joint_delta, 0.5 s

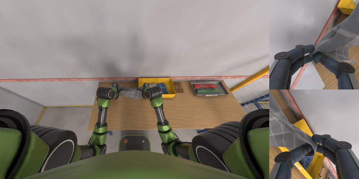R joints -19 -6 128 6 -97 36, 534 -90 336, 87 1 -50, 46 -37 80, 0, tips 0 -3 141, 12 4 144, -12 5 143. L joints -8 -8 131 11 -99 27, 531 152 336, 87 0 -50, -46 -38 -80, 0, tips 0 5 141, 12 -7 144, -12 -8 144. Torso joints 837. Base. Head 0 58. Camera 101 0 978, 53 0 -85, 0 -100 0

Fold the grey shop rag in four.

R505492469509517497500t500519488i500484491m500484492 L502492461503527494500t500482489i500518491m500518491 B500500500
